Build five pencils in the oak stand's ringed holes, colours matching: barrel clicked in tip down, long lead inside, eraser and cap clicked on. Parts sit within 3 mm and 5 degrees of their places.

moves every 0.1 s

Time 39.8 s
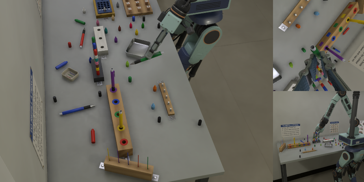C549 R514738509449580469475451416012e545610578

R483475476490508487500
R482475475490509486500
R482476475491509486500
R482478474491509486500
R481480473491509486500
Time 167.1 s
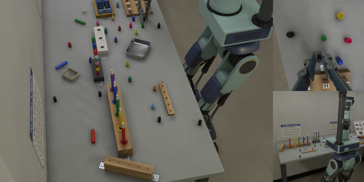C549 R511779621500600500406500466013e542627608

hold
hold
hold
hold
hold
R499485497500504500500
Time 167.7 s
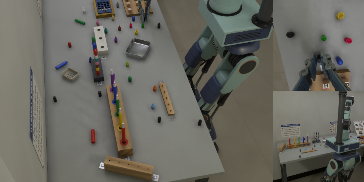C549 R511779621500600500406500466013e542627608

R498470492500507500500e515478483
R496462480499511501500e517473474
R492463469499514501500e516474469
R489466461499515500500e514477466
R489471457499515500500e511482466
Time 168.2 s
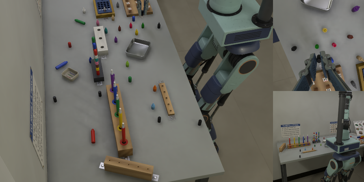C549 R507760608498600500401498487013e550614593

R489476455499515501500
R488479454498515501500
R488480453498515500500
R488482453498515500500
R487483452498515501500
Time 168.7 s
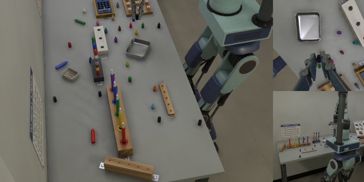C549 R501748583497600499401497516013e555608577

R486484451498515501500
R487485451498515501500
R486486450498515501500
R487487451498515501500
R487488450498515501500
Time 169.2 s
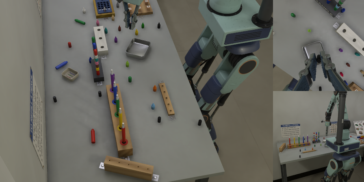C549 R493740555494600497410496543013e557606565

R487489451498515501500
R486489450498515501500
R486490449498515501500
R487491449498516501500
R487492450497515501500
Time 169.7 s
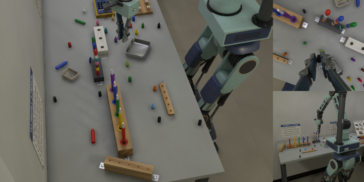C549 R486734528492600497426496567013e555609553

R486493449497515501500
R486494450498515500500
R487495451498515501500
R488498454497514501500
R489501458497512501500
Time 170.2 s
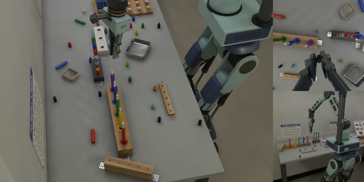C549 R478731500490599496448499585013e550615540

R492507472498509501500
R496511483499506501500
R498508493
R499502498
hold
